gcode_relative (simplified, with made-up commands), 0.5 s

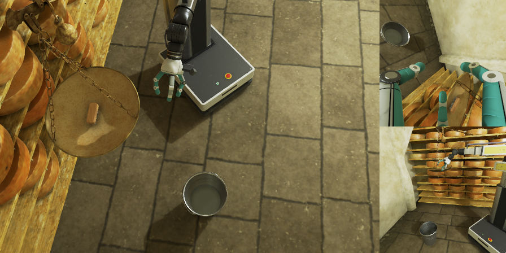R 521 -582 1153, 44 -57 -69, -18 -81 56, 80, tips 0 -48 146, 41 24 147, -42 24 147. Camera 1155 -863 2384, -35 20 -92, 60 80 -5

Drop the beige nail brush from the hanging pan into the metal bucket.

G91 G1 X-59.2 Y-85.7 Z18.6 A3.2 B-11.6 C-17.4 S80.4
